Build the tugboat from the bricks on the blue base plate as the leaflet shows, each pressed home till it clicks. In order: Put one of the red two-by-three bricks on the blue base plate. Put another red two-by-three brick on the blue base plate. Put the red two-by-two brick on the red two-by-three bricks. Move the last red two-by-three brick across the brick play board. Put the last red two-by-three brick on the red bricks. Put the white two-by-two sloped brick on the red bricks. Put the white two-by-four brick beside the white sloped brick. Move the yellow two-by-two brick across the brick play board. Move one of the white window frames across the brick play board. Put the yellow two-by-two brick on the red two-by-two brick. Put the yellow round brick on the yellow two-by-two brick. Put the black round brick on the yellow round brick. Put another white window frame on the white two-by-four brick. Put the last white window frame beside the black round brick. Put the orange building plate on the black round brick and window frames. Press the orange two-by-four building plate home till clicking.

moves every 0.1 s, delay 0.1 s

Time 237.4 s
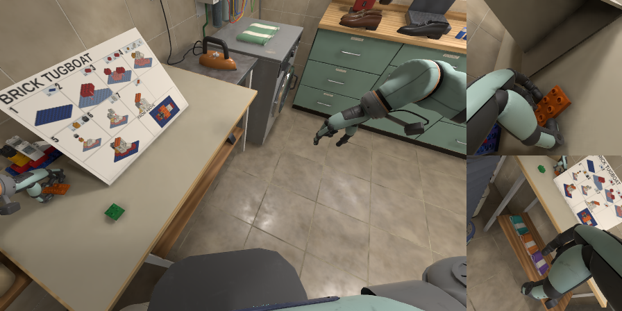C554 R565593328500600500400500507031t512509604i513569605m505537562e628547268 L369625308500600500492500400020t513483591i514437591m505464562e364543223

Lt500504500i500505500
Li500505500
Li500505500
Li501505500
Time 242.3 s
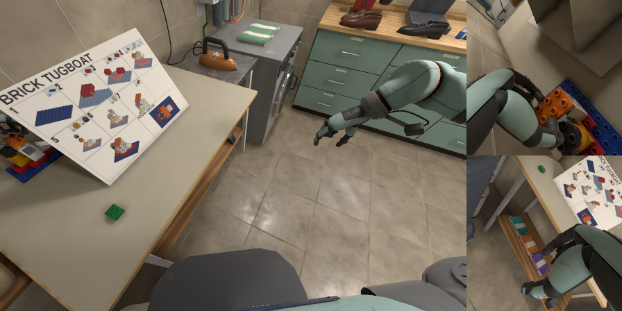C554 R565593328500600500400500507031t512509604i513569605m505537562e628547268 L340603336502599485455487412017t514482591i514443592m505462553e379555274

Le508495511
L501500499
hold
hold
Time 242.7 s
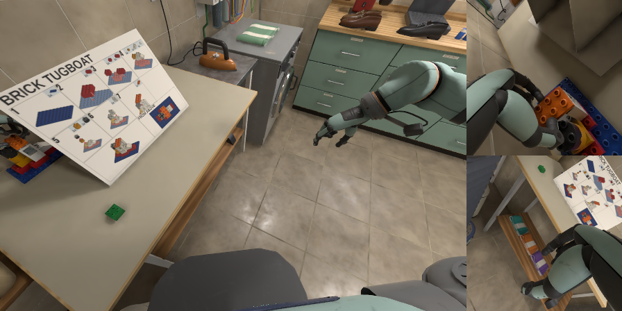C554 R565594328500600500400500507031t512509604i513569605m505537562e628547268 L340604336502599485455487411017t514482591i514443592m505462553e382553278

Lt499498499i500504499e503499504
L501499499t500501500i500501500
Li500499500
Lt500502500i500498500
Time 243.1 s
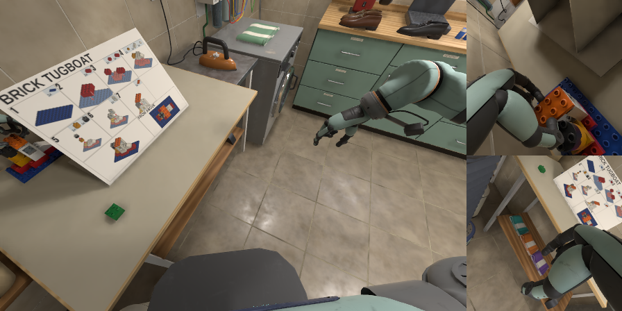C554 R565593328500600500400500507031t512509604i513569605m505537562e628547268 L340603336502599485455487411017t514483591i514443592m505462553e383552279

L501497498t500503500i500497500
L500495498t499503500i499497500
L500490499502500501500t499504500i499494500m500501504e481510475
L501485497503500501500t499501500m500500505e475513464
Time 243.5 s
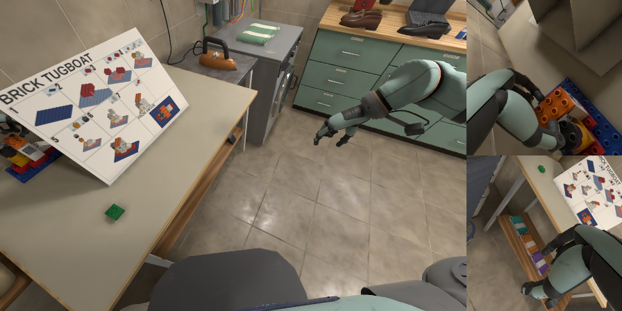C554 R565593328500600500400500507031t512509604i513569605m505537562e628546268 L340603336502599485455487411022t514486591i514440592m505462553e383551278

L500482494509500501500t500500499m500500505
L499481494514499501500m500500505
L501486496510500500500m500500505
hold
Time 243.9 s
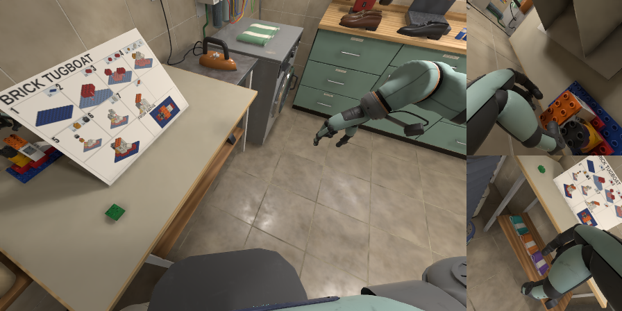C554 R565594328500600500400500507031t512509604i513569605m505537562e629547268 L340596336499600497456497410025t513487591i513435592m505463558e372556260

L501498500501500500500m500500502
hold
hold
hold
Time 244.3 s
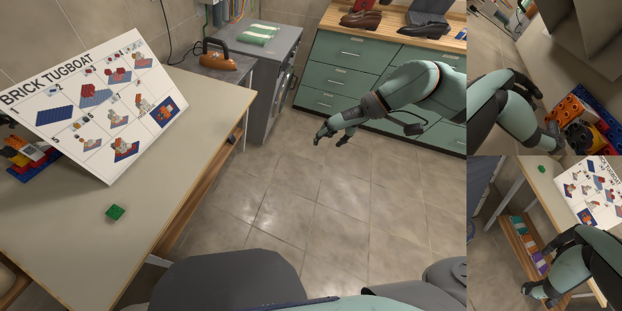C554 R565594328500600500400500507031t512509604i513569605m505537562e628547268 L340595336499600500456500410025t513487590i513435592m505463562e371557258

hold
hold
L500499498
hold
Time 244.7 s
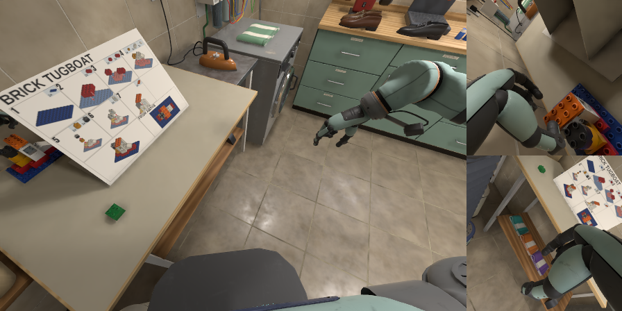C554 R565594328500600500400500507031t512509604i513569605m505537562e628547268 L340595336500600500456500410025t513487590i513435592m505463562e371557258

L501498498
hold
hold
Lt502498501i500498501m500500501
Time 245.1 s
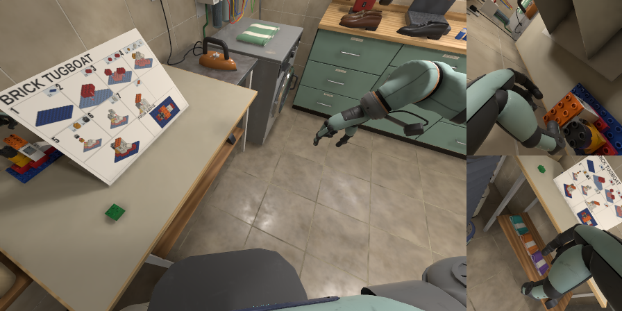C554 R565594328500600500400500507031t512509604i513569605m505537562e628547268 L340595335500600500456500410025t513487590i513435592m505463562e371557258

Lt520488503i500486504m499499513
Lt538471498i501465502m498480537
Lt541455487i504456495m498437539
Lt525445474i506460486m499411510
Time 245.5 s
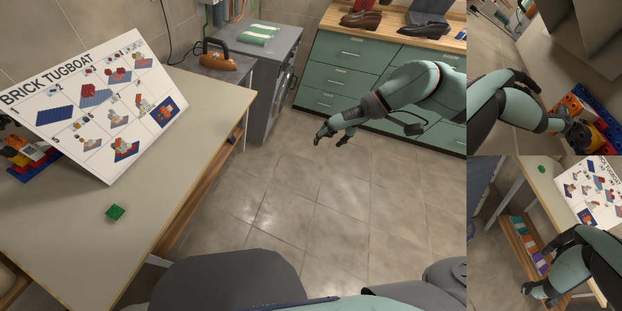C554 R565594328500600500400500507031t512509604i513569605m505537562e628547268 L340595335500600500456500410023t532477594i513421596m505462577e371557258

Lt500450471i507479489m500427488
Lt492468478i506490491
Lt489485490i503500500m500493495
Lt495500502i497516514m500515510
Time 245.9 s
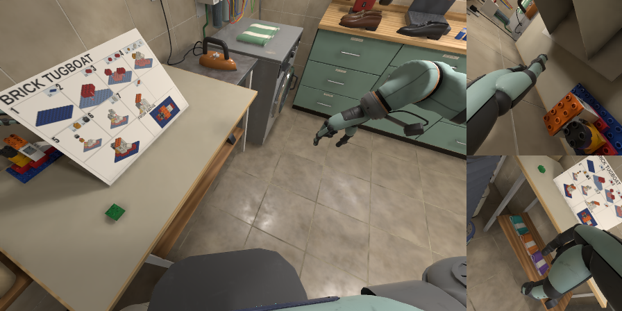C554 R565594328500600500400500507031t512509604i513569605m505537562e628547268 L340595335500600500456500410028t556419565i520382584m503375589e371557258

Lt494515510i492544524m500555516
Lt487528512i494567520m501582490
Lt476537504i497561508m502570467
Lt474534495i500539498m502537463
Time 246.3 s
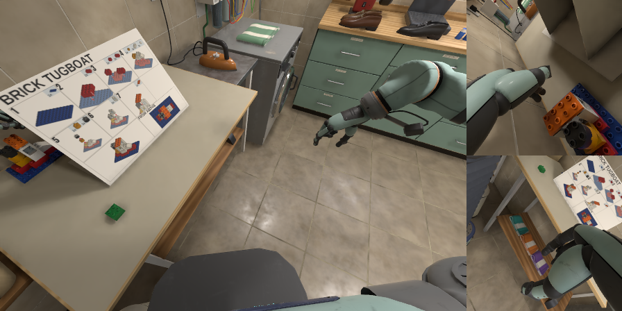C554 R565594328500600500400500507031t512509604i513569605m505537562e628547268 L340595335500600500456500410000t542433574i514432608m503443597e371557258

Lt480524495i500517497
Lt491512496i501507498m500502493
Lt495505500i500503499m500501495
L501500499t498502499i500501500m500500495
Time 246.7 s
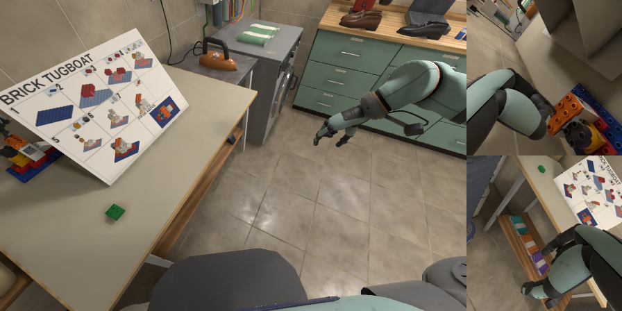C554 R565594328500600500400500507031t512509604i513569605m505537562e628547268 L340595335500600500456500410000t520461568i514459605m505463567e371557258

L501504499i500501500
L501506498t499501499
L501506498i500501500
L501506499
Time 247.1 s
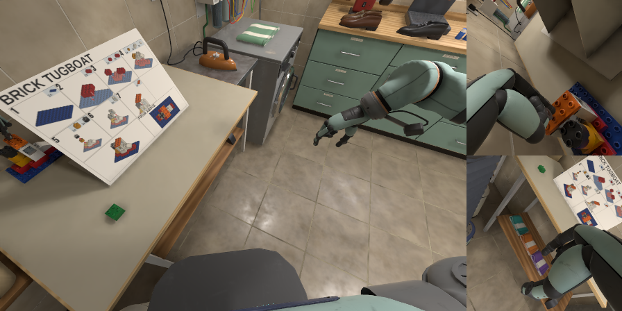C554 R565594328500600500400500507031t512509604i513569605m505537562e628547268 L340598335500600500456500410000t518463568i514460605m505463562e371558258

L500506499
L500507499
L500509498
L500510498
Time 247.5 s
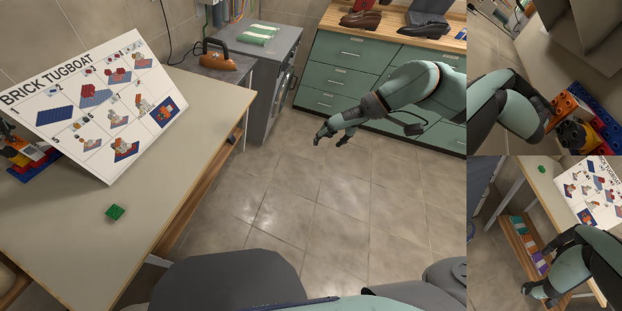C554 R565594328500600500400500507031t512509604i513569605m505537562e628547269 L339600335500600500456500410000t518463568i515461604m505463562e370559258

hold
L499506498
L499500498
L499492498i500497501
L500484498
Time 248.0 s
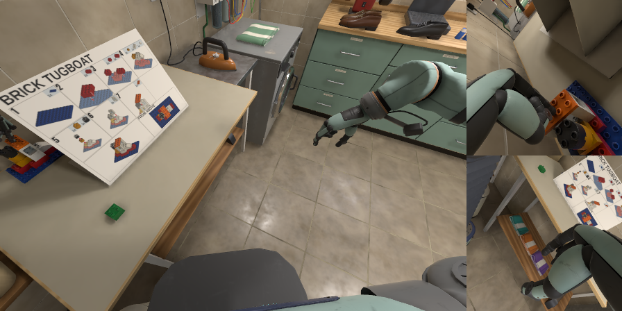C554 R565594328500600500400500507031t512509604i513569605m505537562e628547269 L339600335500600500456500410000t518463568i515461604m505463562e371559258

L501482498
hold
hold
L501498499
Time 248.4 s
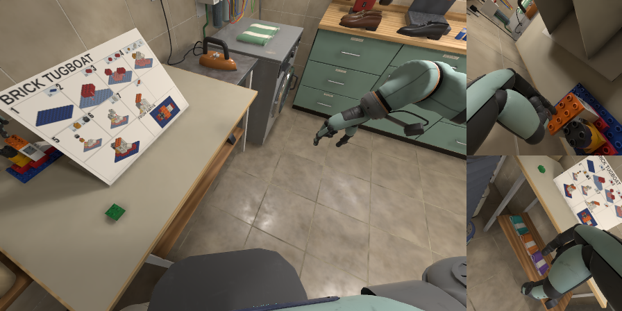C554 R565594328500600500400500507031t512509604i513569605m505537562e628547268 L340595335500600500456500410000t518463568i515461604m505463562e371557258

hold
hold
hold
L501498499
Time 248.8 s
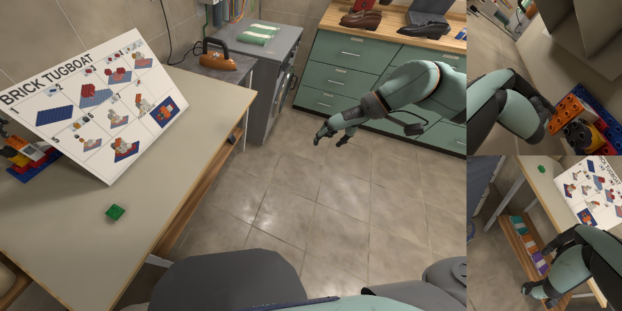C554 R565594328500600500400500507031t512509604i513569605m505537562e628547268 L340595335500600500456500410000t518463568i515461604m505463562e371557258

L501498500
hold
hold
hold
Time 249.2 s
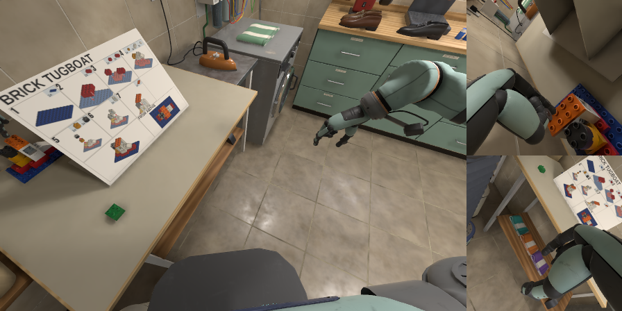C554 R565594328500600500400500507031t512509604i513569605m505537562e628547268 L340595335500600500456500410000t518463568i515461604m505463562e371557258

L509493500
L518485503
L529476505
L539470507
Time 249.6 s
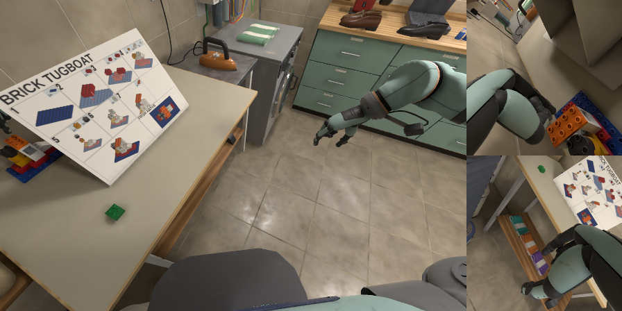C554 R565594328500600500400500507031t512509604i513569605m505537562e629547268 L345591337499600500456500410000t518463568i515461604m505463562e370556256

L542468509e497485495
L541468509
L533474507
L523482504
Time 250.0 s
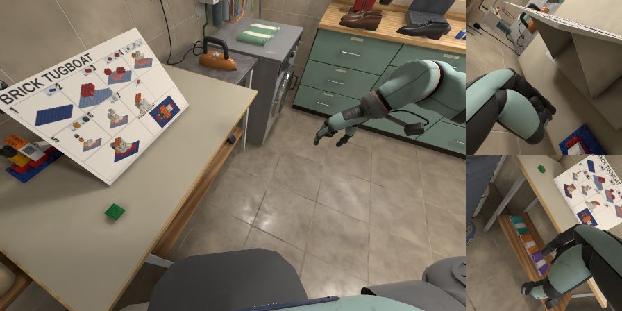C554 R565593328500600500400500507031t512509604i513569605m505537562e628547268 L362578341499600500456499410000t518463568i515461604m505463562e368550252

L511490502
hold
hold
hold
